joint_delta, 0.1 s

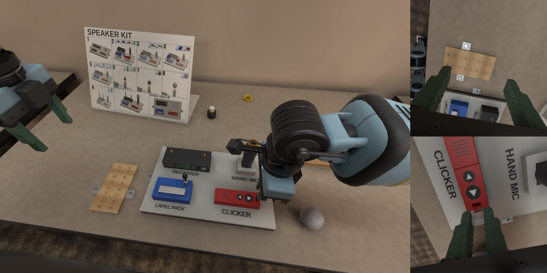R joints 113 33 -86 122 -96 93 0, 402 -99 82, 0 0 -100, 100 -1 0, 15. L joints 133 73 -85 120 102 -104 -42, 415 360 212, 0 0 -100, 100 0 0, 69. Torso joints 361. Base. Camera 208 11 479, 66 9 -75, 13 -99 0

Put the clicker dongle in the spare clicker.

R494496497501494495497486 L500501500500500500499500 B500500500
